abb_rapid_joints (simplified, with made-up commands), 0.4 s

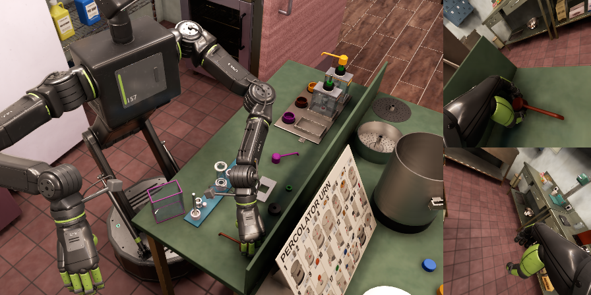R joints 108 67 -97 98 -112 75 -126, 541 -398 264, 1 0 -100, 93 -37 1, 50, tips 15 14 124, 21 79 125, 4 80 125, -12 80 122, -27 82 109. L joints 70 15 -87 70 50 -48 37, 603 -7 20, 2 0 -100, -88 48 -2, 26, tips 15 -25 124, 24 -66 126, 6 -67 125, -10 -40 66, -22 -39 60. Torso joints 394. Base. Camera 1016 -423 1066, -54 43 -73, 63 78 -1
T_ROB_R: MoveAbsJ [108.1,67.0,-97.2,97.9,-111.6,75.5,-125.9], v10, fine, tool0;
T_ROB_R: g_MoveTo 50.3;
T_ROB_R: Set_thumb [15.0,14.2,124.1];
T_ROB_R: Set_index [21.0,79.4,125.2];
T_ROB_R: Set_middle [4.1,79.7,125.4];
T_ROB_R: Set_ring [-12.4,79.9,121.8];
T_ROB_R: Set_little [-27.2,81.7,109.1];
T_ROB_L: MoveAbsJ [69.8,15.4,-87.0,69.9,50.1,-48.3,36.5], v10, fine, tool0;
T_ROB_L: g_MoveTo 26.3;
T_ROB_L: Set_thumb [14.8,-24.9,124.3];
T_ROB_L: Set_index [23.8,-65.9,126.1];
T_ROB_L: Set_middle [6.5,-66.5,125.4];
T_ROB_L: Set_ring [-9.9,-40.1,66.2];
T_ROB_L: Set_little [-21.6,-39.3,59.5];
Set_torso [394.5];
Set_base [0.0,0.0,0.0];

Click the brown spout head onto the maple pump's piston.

T_ROB_R: g_MoveTo 50.6;
T_ROB_R: Set_thumb [15.1,14.8,124.5];
T_ROB_R: Set_index [20.9,79.7,125.2];
T_ROB_R: Set_middle [4.0,79.5,125.4];
T_ROB_R: Set_ring [-12.5,80.6,121.7];
T_ROB_R: Set_little [-27.1,81.8,109.1];
T_ROB_L: g_MoveTo 8.0;
T_ROB_L: Set_thumb [17.7,-49.4,116.4];
T_ROB_L: Set_index [21.8,-53.0,122.3];
T_ROB_L: Set_middle [5.5,-56.0,121.5];
T_ROB_L: Set_ring [-9.9,-40.1,63.2];
T_ROB_L: Set_little [-20.6,-39.3,56.5];
Set_base [0.1,-0.1,0.0];
